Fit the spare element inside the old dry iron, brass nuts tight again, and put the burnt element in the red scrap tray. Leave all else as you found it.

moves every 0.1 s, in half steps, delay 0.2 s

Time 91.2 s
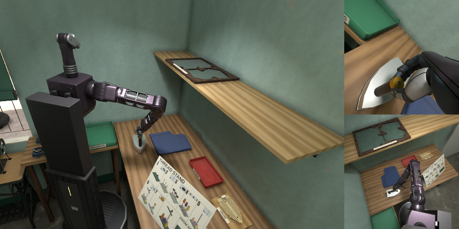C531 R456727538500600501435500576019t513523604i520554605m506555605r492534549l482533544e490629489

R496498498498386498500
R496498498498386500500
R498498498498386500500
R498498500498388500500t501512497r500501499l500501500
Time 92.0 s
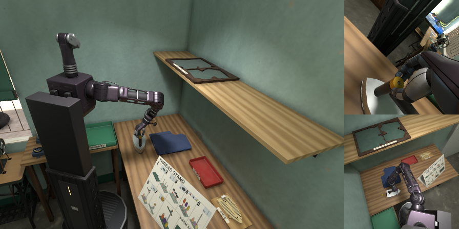C531 R456727538499600501424500436019t512523604i520554605m505554605r492535548l482535543e484634514

R498498500498388498500t501513496m500494498
R498498500498386498500
R498498498500386500500i499493498
R498498498500388500500
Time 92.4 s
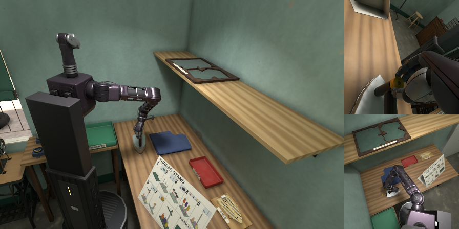C531 R456727538500600500491500400018t512524604i520554605m505554605r491536547l482535543e478633527

R498498498500396500500e476488539
R498498500500408498500
R496498500500434500500
R496498500500466500500
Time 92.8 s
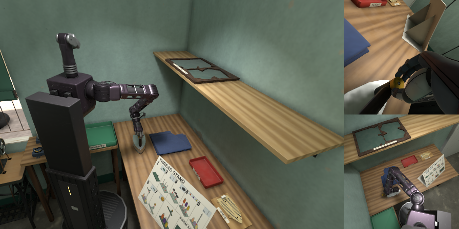C531 R456727538500600500559500419018t512523604i520554605m505554605r491536547l482535543e474631535

hold
hold
hold
Rt501508498i499495499m501496498
R498498498
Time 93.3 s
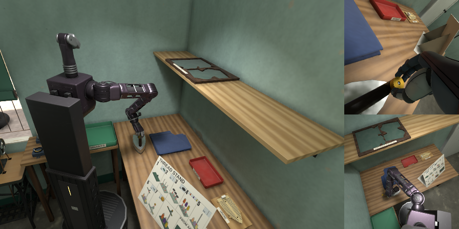C531 R456727538500600500570500429019t512523604i520554605m505555605r491536547l482535543e473631536

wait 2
R498498500500506500500t500507499i500496499m500497499
R498498500500514500500t500502500i500499500m500499500
R498498498502534500500t500499500i500501500m500501500
R498498498502556500500t500497500i499503500m500503500
